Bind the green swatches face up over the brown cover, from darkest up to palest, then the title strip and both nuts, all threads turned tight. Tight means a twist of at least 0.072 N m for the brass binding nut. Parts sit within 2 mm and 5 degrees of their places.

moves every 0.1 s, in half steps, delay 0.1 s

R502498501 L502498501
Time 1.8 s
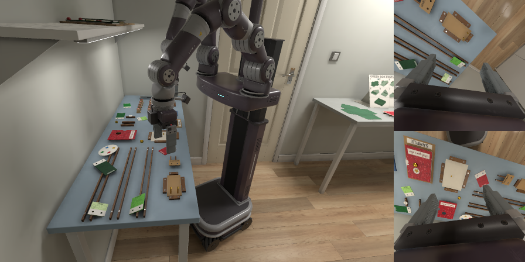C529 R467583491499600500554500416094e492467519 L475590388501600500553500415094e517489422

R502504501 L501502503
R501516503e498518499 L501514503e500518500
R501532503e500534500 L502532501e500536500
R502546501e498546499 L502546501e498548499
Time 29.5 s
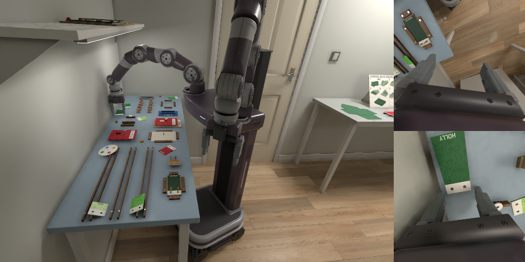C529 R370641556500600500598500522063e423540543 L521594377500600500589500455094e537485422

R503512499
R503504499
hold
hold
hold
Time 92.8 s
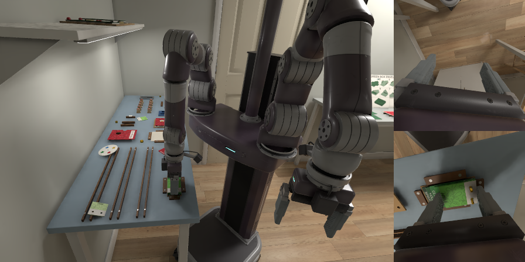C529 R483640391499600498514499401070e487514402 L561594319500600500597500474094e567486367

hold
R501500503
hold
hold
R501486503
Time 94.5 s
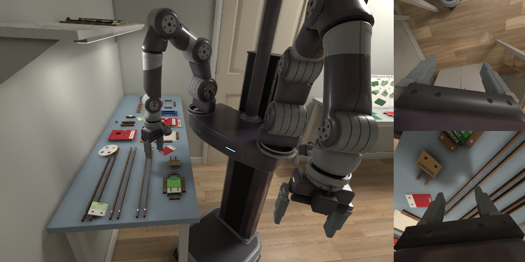C529 R456626426499600498446498416062e470500433 L561594319500600500597500474094e567486367

R434502622502560501500
R436502623502562501500
R442502624502562501500
R444502625502560501500
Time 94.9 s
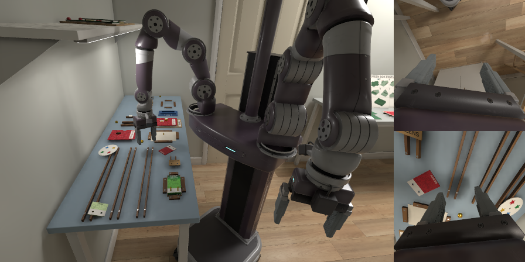C529 R442626450499600498416498446062e460501451 L561594319500600500597500474094e567486367

R447502628503562499500
R451500630503562499500
R456500629503560499500
R458500630504560500500
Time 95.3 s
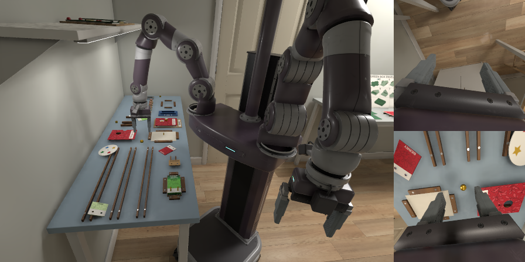C529 R431626477499600498401499487062e456504469 L561594319500600500597500474094e567486367

R461500632504562500500
R466500632503562499500
R470502633502560501500
R475506633502560501500
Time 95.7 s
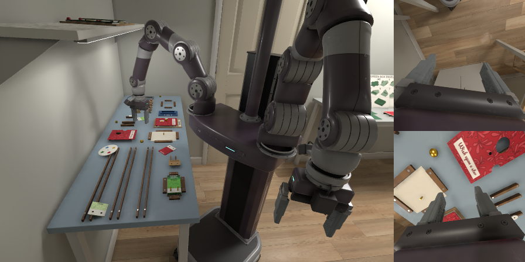C529 R422626503499600499405500530062e455509485 L561594319500600500597500474094e567486367

R478510635503562499500
R482514633503560499500
R487518629503558499500
R493522612503552499500
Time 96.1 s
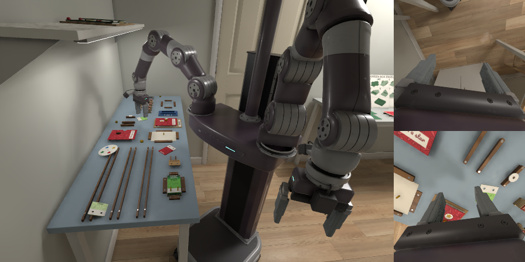C529 R418628527499600499422500563062e455519499 L561594319500600500597500474094e567486367

R497522591504542500500
R500516564504528500500
R500510540502518501500
R501506517
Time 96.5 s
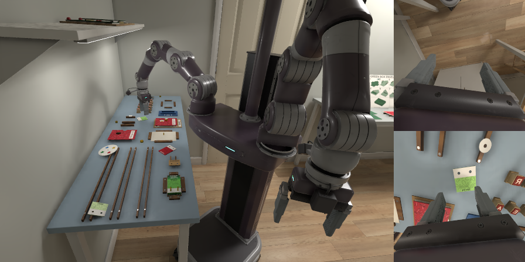C529 R417632547500600500445500583062e455530509 L561594319500600500597500474094e567486367

hold
R502500501
hold
R500500500
R489508498
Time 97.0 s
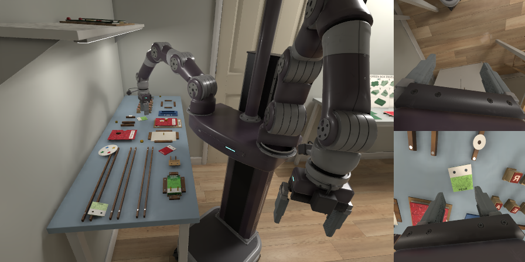C529 R417633549499600500448500585062e455532511 L561594319500600500597500474094e567486367

R479520496
R474530496502502501500
R479534496
R486534496
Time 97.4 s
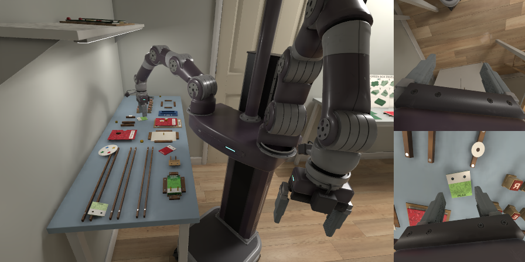C529 R413637549499600500448499586062e452537511 L561594319500600500596500474094e567486367

R495530497500500500500
R499520497
R501512498
hold
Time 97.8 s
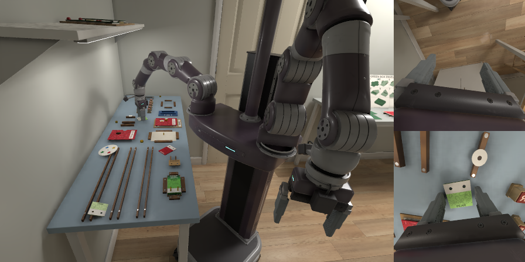C529 R411643548500600500449499586062e450543511 L561594319500600500597500474094e567486367

hold
hold
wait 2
R504498498
hold
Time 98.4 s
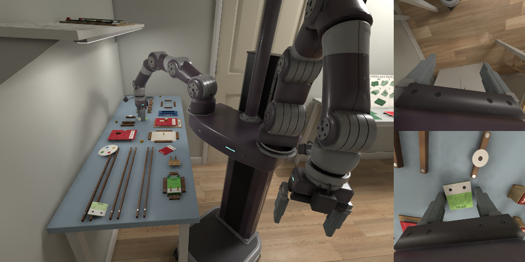C529 R411644548499600501449499586062e450543511 L561594319500600500597500474094e567486367

hold
R501498498
hold
R501498498500500500485
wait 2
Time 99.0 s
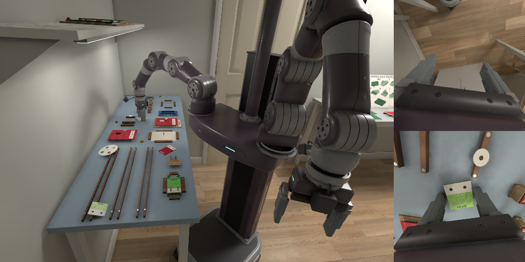C529 R411644548499600501449499586060e450543511 L561594319500600500597500474094e567486367

R501498498500500500493
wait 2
R500484500500500500504
R501468498
R501448491500498500500
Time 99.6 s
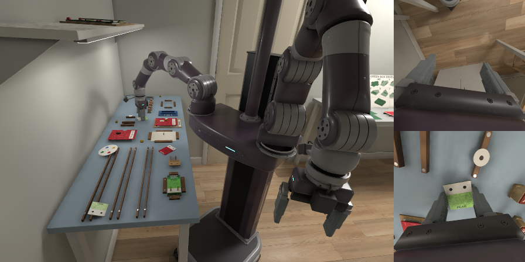C529 R411643548499600501449499586051e451542511 L561594319500600500597500474094e567486367

R504434479500496500500
R505432456500492500500
R506440431500488500500
R509460404498482499500
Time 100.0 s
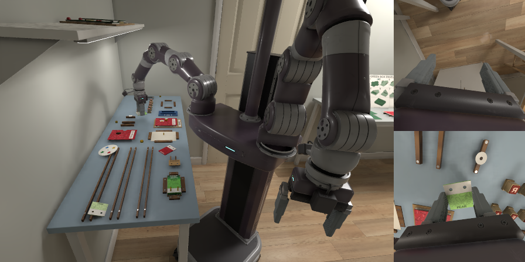C529 R411631544499600501446498584051e452531507 L561594319500600500597500474094e567486367

R515480384498478499500
R522492369498474499500
R526496365498474499500
R532498364498474499500
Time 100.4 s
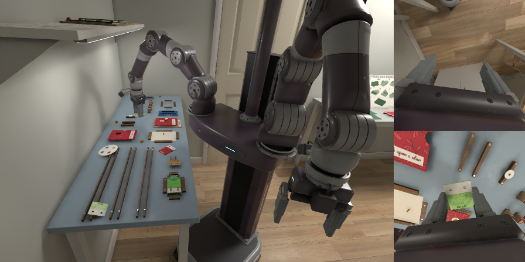C529 R413626525499600501436498577051e453517495 L561594319500600500597500474094e567486367

R535498366498474499500
R539498368498474499500
R543498369498474499500
R548498372498472499500
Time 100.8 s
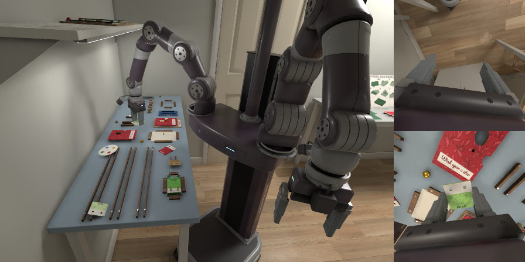C529 R421626494499600502422498562051e454509480 L561594319500600500597500474094e567486367

R552498374498472499500
R554498373498474499500
R558500376497474501500
R561500378497474501500
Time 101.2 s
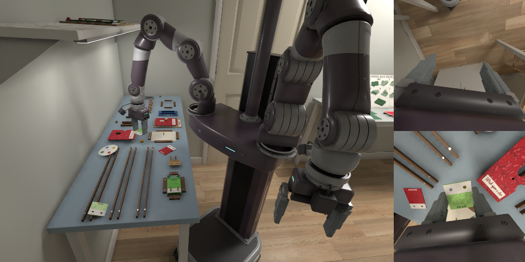C529 R431626467499600502411498546051e456504464 L561594319500600500597500474094e567486367

R565498380498474499500
R568498382498474499500
R571500384497474498500
R574500384497472498500
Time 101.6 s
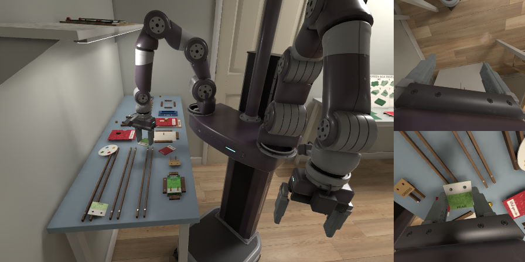C529 R444626442498600502404498529051e463502446 L561594319500600500597500474094e567486367

R577502386498472499500
R578502388498474499500
R584506390498474499500
R586510394498474499500
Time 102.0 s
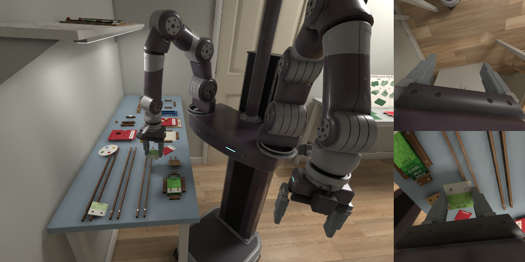C529 R459626419498600501401498510051e474501430 L561594319500600500597500474094e567486367

R583514399497474498500
R575514412497478498500
R563514431498482496500
R544510452499488497500
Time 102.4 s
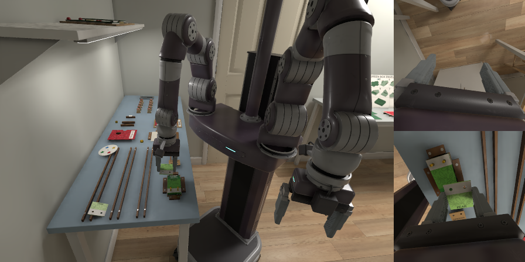C529 R476628398498600501400498492051e486504416 L561594319500600500597500474094e567486367

R528508471498492499500
R513504487
hold
hold
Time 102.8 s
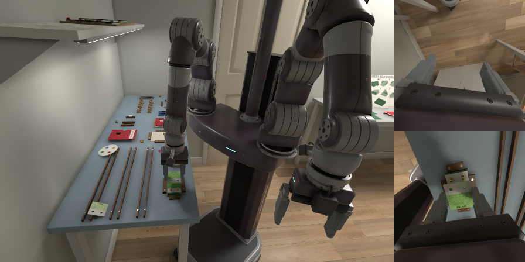C529 R483630391498600500401498486051e490506411 L561594319500600500597500474094e567486367

hold
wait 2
R498500503
hold
hold
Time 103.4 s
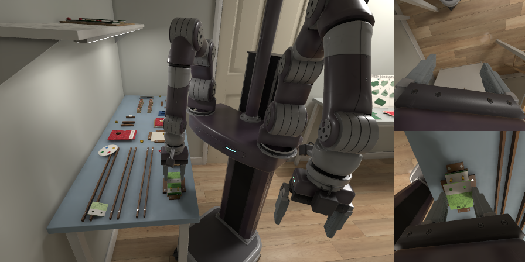C529 R483630391498600500401499486051e490507411 L561594319500600500597500474094e567486367

hold
R500506496
R504514490
R503520492498502499500
R500518496
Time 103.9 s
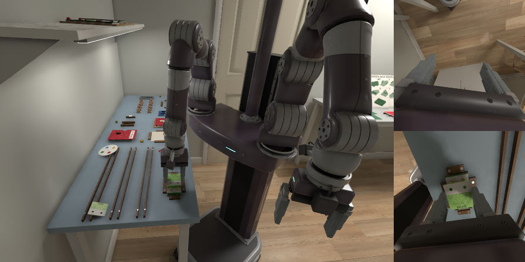C529 R483632390499600500401499486051e490508409 L561594319500600500597500474094e567486367

R501514498
R502510501
R501510503
R501510503
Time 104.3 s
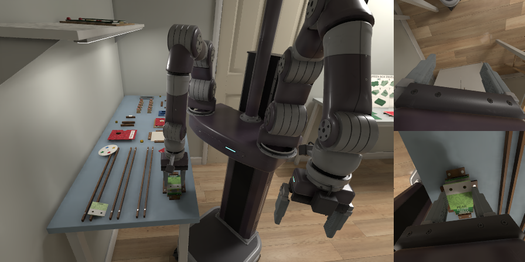C529 R483635389499600499401499487051e489511407 L561594319500600500597500474094e567486367

R501512503
R499510502
R499506502
hold
